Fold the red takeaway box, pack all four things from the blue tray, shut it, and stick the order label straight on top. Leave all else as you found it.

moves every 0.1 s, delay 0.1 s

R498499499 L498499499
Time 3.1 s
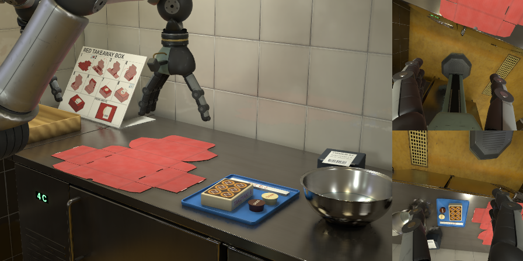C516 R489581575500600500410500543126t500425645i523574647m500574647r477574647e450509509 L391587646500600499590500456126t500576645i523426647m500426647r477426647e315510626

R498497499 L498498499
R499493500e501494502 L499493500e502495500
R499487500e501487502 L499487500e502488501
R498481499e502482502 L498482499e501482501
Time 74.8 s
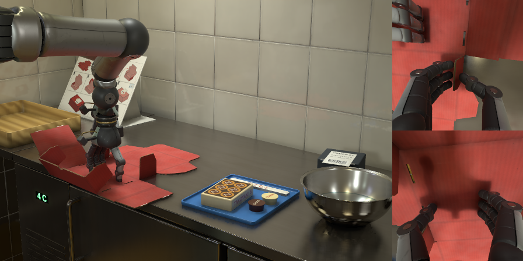C516 R433652667499600501428498569082t500449645i523548647m500549647r477549647e459544607 L424644707495598482428509569009t500511640i523484645m500484645r477484645e367545685

Ri500500501 L498501501504500506500t500506504i500501502m500500502r500500502
Lm500503501r500503501
Lt500497500i500501500m500501500r500501500
Lt500490496i500504498m500504498r500504498
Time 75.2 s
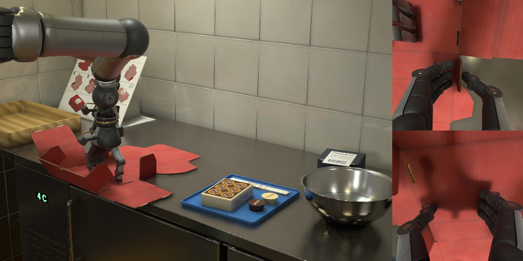C516 R433652667499600501428498569082t500450645i523548647m500549647r477549646e459544607 L423644708487598486428500570016t500517645i523484647m500483647r477483647e374548677

Lt500499500i500502500m500502500r500502500
L498500499t500498500i500504500m500504500r500504500
Lt500499502i500503501r500503501
Ri500500501 Li500504500m500504500r500504500
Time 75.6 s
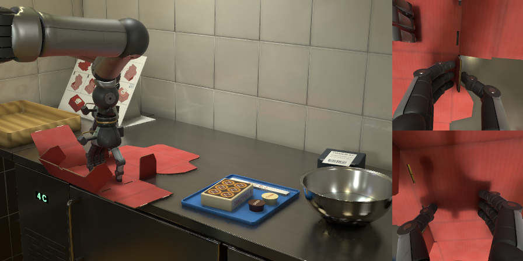C516 R433652667499600501428498569082t500450645i523549647m500549647r477549646e459544607 L422644709487598486428500570009t500513644i523487646m500486646r477486646e374548677

Lt500497501i500505500m500504500r500505500
Lt500496500i500505500m500504500r500505500
Lt500495500i500505500m500504500r500505500
Rt500500499i500501500m500499500 Lt500499500i500502500m500504500r500505500
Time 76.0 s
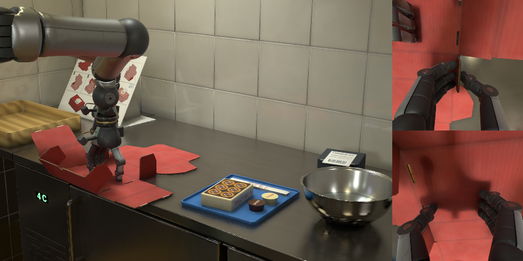C516 R433652667498600501428498569082t500450645i523549647m500549647r477549646e459544607 L422644709487598486428500570003t500511645i523491647m500490646r477491647e374547677

Li500500499m500504500r500501500
Rr500501501 Lt500493497i500504498m500502499r500503498
Lt500484492i500508496m500505497r500507496
Rt500500501m500499501 Lt500477487i500512495m500509495r500511495
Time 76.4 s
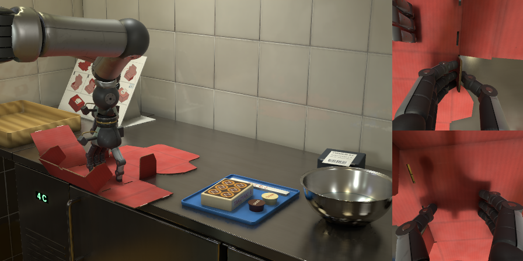C516 R433653667498600501428498569082t500449644i523549646m500549646r477549646e459545607 L422644708487598486428500570000t500511646i523492646m500493647r477493647e374547677

Lt500477487i500513495m500510495r500512495
hold
hold
Rm500499501
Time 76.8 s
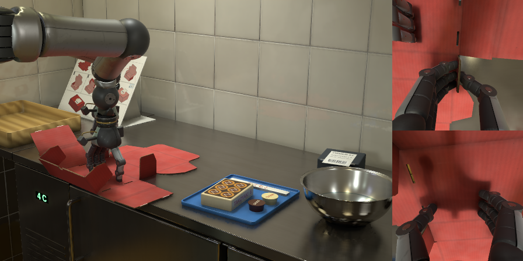C516 R433653667499600501428498569082t500449645i523548646m500549647r477549647e459545606 L422644708487598486428500570000t500508644i523493646m500493646r477493646e374548677

hold
L497500500
hold
Ri500502501
Rt500500501
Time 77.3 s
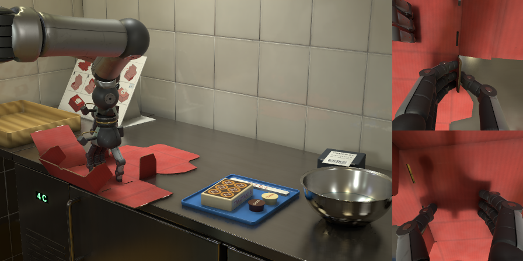C516 R433652667499600501428498569082t500450645i523549647m500549647r477549647e459544607 L422644709487598486428501570000t500508644i523493646m500493646r477493646e373547677

hold
Rm500498500
R500512498i500502500r500501500
R500514498
R500515498 L494500497501500500500e489490514
L490497493502500499500e476483530
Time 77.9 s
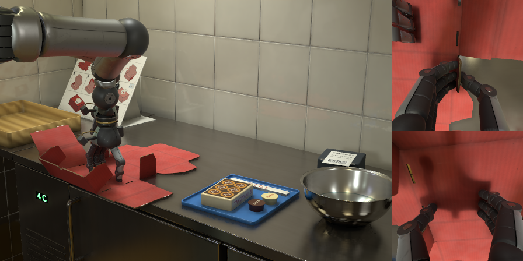C516 R433652667499600501428498569082t500449645i523548647m500549647r477549647e459545607 L422644709487598486428501570000t500508644i523493646m500493646r477493646e373547677

L487496489503501497500
L485496487504501496500
Rt500501500i500503500 L484497485506500495500t500479488i500514493
L485499484507500493500
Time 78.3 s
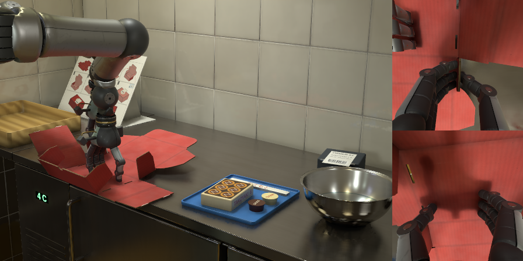C516 R432653667499600501427498568082t500449645i523548646m500548646r477549646e458545607 L419642706492599492429500570000t500508644i523492647m500493646r477494646e360540692

Ri500503501 L486501484509500491500
Rm500500501 L485504483510501490500i500516492r500509496
L485507482510501490500
L485511483510501490500i500514494m500510496r500510496
